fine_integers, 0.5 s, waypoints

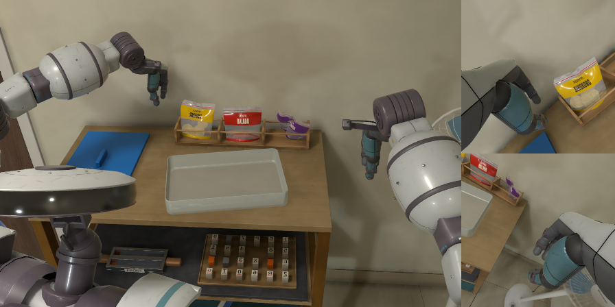R 740 -423 228, 0 0 -100, 98 20 0, 31, tips 22 32 153, 30 84 155, 6 83 154. L 975 313 175, 2 1 -100, -100 -6 -2, 13, tips 22 -35 153, 23 -82 154, 9 -54 93. Camera -256 -485 947, 75 33 -58, 38 -93 -4
73968,-42273,22799,-19805,-24324,-22,3062,2166,3249,15346,3008,8363,15468,573,8340,15425,97465,31316,17502,-22803,21365,-146,1298,2160,-3461,15311,2295,-8178,15444,877,-5418,9301

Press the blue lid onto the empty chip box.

74000,-42358,22761,-19815,-24315,-16,3080,2158,3273,15337,3005,8368,15466,574,8345,15422,89437,36775,16284,-15832,27063,-115,1300,2171,-3477,15318,2278,-8184,15440,872,-5393,9258
